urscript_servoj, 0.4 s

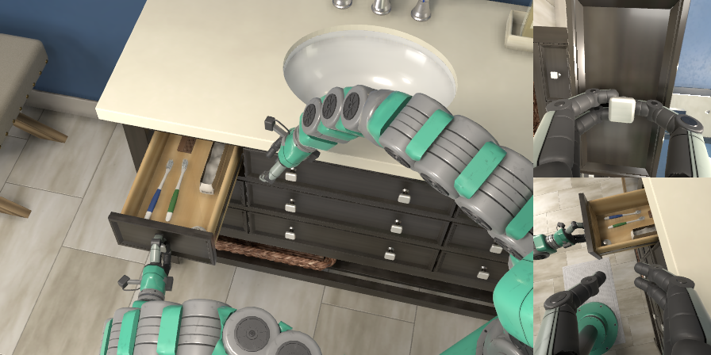R joints -3 6 -13 27 67 12 24, 647 -18 299, 41 30 -86, 56 -83 -2, 39, tips 0 -32 146, 12 25 147, -12 25 147. L joints 1 27 26 23 90 26 4, 751 226 51, 80 -59 -7, 6 -4 100, 9, tips 0 16 128, 12 -12 132, -12 -9 129. Camera -120 448 1595, 48 -28 -83, -54 -84 -2
servoj([-0.0545, 0.1116, -0.2350, 0.4736, 1.1647, 0.2138, 0.4146]) # right
rq_move(176) # right
set_thumb([0.000, -0.032, 0.146]) # right
set_index([0.012, 0.025, 0.147]) # right
set_middle([-0.012, 0.025, 0.147]) # right
servoj([0.0134, 0.4662, 0.4530, 0.4010, 1.5791, 0.4540, 0.0730]) # left
rq_move(236) # left
set_thumb([0.000, 0.016, 0.128]) # left
set_index([0.012, -0.012, 0.132]) # left
set_middle([-0.012, -0.009, 0.129]) # left

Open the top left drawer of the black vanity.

servoj([0.0690, 0.1495, -0.4033, 0.3611, 1.0289, 0.2964, 0.8953]) # right
rq_move(197) # right
set_thumb([0.000, -0.024, 0.144]) # right
set_index([0.012, 0.020, 0.145]) # right
set_middle([-0.012, 0.020, 0.145]) # right
servoj([0.1525, 0.4587, 0.4786, 0.4178, 1.4029, 0.4443, 0.0358]) # left
rq_move(255) # left
set_thumb([0.000, 0.001, 0.120]) # left
set_index([0.012, 0.002, 0.123]) # left
set_middle([-0.012, 0.002, 0.124]) # left
